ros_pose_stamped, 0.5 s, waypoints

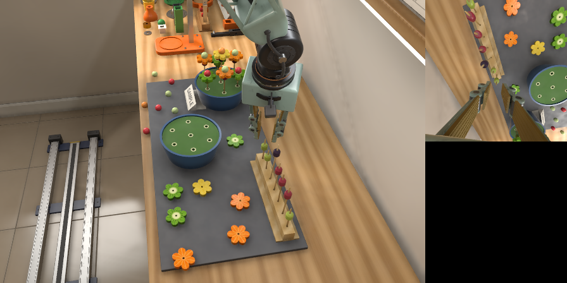R 802 334 955, 12 25 -96, -91 42 0, 34. Camera 534 -356 1648, 12 69 -71, 99 -17 1
pose: {position: {x: 0.8025, y: 0.3336, z: 0.9546}, orientation: {x: -0.534, y: 0.835, z: 0.073, w: 0.116}}
gripper: {position: 0.0341}

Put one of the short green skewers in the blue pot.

pose: {position: {x: 0.8030, y: 0.3326, z: 0.9079}, orientation: {x: -0.532, y: 0.835, z: 0.073, w: 0.116}}
